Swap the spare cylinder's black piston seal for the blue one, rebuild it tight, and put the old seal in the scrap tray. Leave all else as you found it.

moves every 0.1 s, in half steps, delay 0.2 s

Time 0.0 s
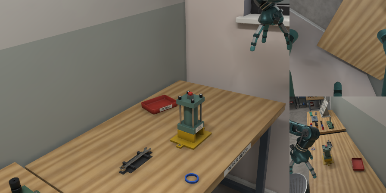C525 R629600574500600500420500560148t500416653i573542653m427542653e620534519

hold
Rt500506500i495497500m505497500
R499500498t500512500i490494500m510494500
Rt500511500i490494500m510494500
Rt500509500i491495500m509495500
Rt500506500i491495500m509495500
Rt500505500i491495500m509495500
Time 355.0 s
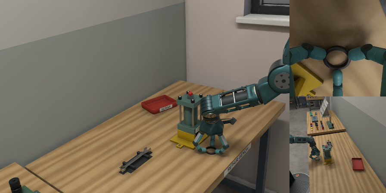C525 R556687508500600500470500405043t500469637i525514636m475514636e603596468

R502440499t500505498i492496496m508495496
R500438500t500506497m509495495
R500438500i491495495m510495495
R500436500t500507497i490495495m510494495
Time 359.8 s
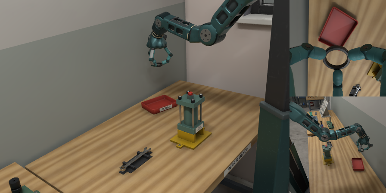C525 R510629619500600501552500414042t500469637i524514637m475514637e565580558

Ri487494493
Ri487494493
Ri487494493
Ri487494493
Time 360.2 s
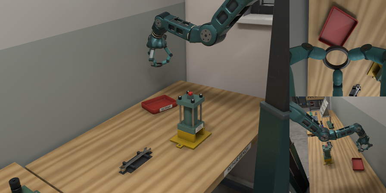C525 R509630620500600500552500415042t500469637i524514637m475514637e565580557

Rt500511493i487494493
R501504502i487494493
R499514503i487494493e500512500
R500528500i487494493e500528500
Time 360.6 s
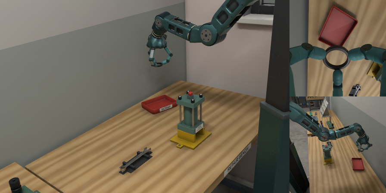C525 R510629619500600501552500415042t500469637i524514637m475514637e565580557

R499538498t500511494i487494493e500540500
R500546500i487494493e500542500
R500550500i487494493e500542500
R500544500i487494493e500542500
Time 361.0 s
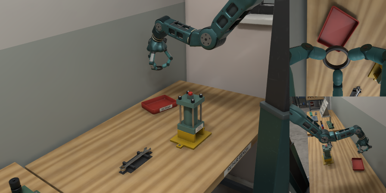C525 R509635619500600500552500415042t500469637i524514637m475514637e565585557

R500544500i487494493e500542500
R500542500i487494493m513492493e500542500
R500540500i487494493e500542500
R500540500i487494493e500542500
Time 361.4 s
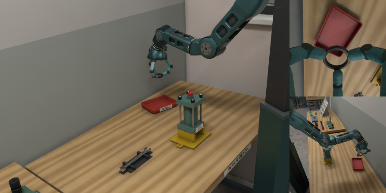C525 R509647619500600500552500415042t500469637i524514637m475514637e565596557

R500540500i487494493e500542500
R500542500i487494493e500542500
R500542500i487494493e500542500
R502538499i487494493e500542500
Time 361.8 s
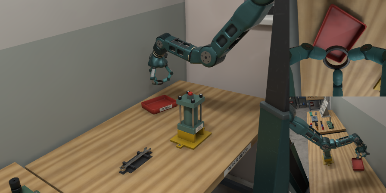C525 R509655619500600500552500415042t500469637i524514637m475514637e565603557

R502528499i487494493e500540500
R500514500i487494493e498526501
Ri487495493
Ri487495493
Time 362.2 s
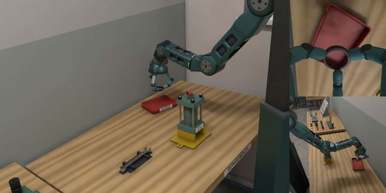C525 R510663619500600500552500415042t500469637i524514637m475514637e565614557

Ri487495493
Ri487495493
Ri487495493
R503516497i487495493
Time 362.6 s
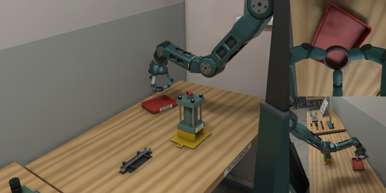C525 R509663619500600501552500415042t500469637i524514637m475514637e565613557

R503538490i487495493
R503558486i487495493
R505568485i487495493
R504566488i487495493
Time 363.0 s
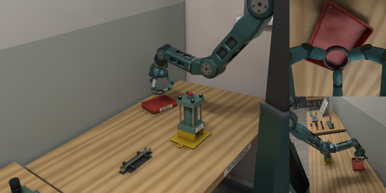C525 R510668618500600500552500415042t500469637i524514637m475514637e565614557

R500556494i487495493
R499544498i487495493
R500534500i487495493
R500520500i487495493
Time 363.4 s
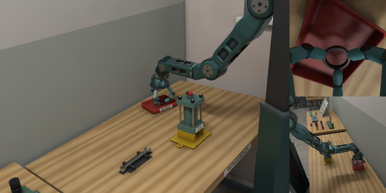C525 R510683616501600500552500415042t500469637i524514637m475514637e566615555

R500508500i486495493
Ri486495493
R502500499500498500500i486495493
Ri486495493
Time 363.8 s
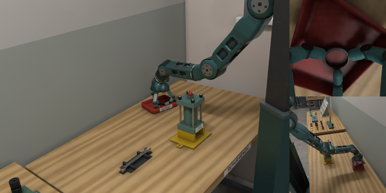C525 R510686616500600500552500415042t500469637i524514637m475514637e566615555

R500500500i486495493
Ri487495493m513493493
R500498500t500505497i494498497m506496497
R500496500t500500501i500500501m500500501
R500496500t500499502i501501500m499501500
R500496500i502501500m498501500
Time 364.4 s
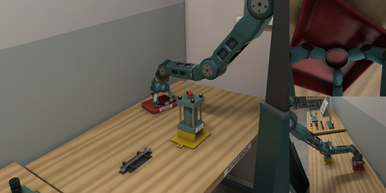C525 R510686616500600500553500415042t500469637i524514637m475514637e566615555

R500494500t500497503i504502499m496502500
R500492500t500495506i507504506m493504506
R500482500t500497503i506503506
R500470500m497502504
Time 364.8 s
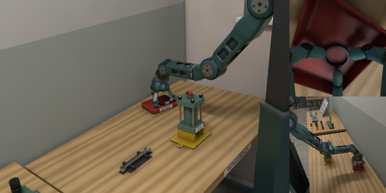C525 R510684616500600500553500415048t500466640i527516637m473516637e566615555

R500460500t500500499
R502454499
R502464499
R500484500
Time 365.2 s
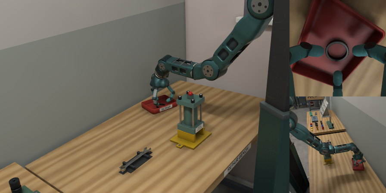C525 R510677616500600501553500415057t500464642i532519643m468519643e567616554

hold
hold
R500474500t500497503i503502504m497502504
R500446500t500492510i508504510m492504510
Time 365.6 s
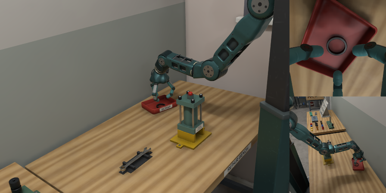C525 R510674616500600500553500415057t500464642i532519643m468518643e567616554

R500426500t500487510i512507509m488507509
R500420500t500484506i514508505m486508505
R500416500t500482502i514508501m486508501
R500420500t500481500i515509500m485509500
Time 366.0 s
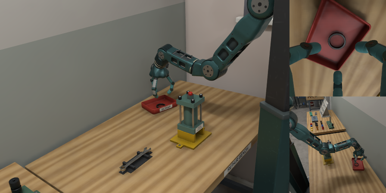C525 R510664616500600501553500415074t500456651i540523651m460523651e566616555

R500432500t500481500i516509500m484509500
R500448500t500482500i516509500m484509500
R500470500t500484500i515509500m484509500
Rt500489500
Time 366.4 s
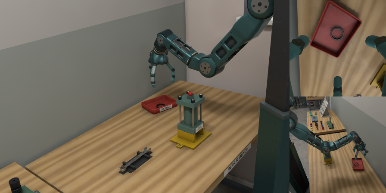C525 R510646616500600501553501415123t500430653i560535653m440535653e563612558

Rm495503500
hold
hold
hold
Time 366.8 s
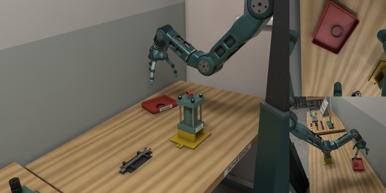C525 R510643616500600500553500415148t500416653i573542653m427542652e563612558

hold
hold
hold
hold
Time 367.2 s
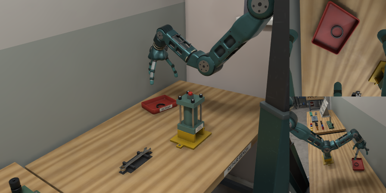C525 R510643616500600500553500415148t500415653i573542653m427542653e563612558

hold
hold
hold
hold
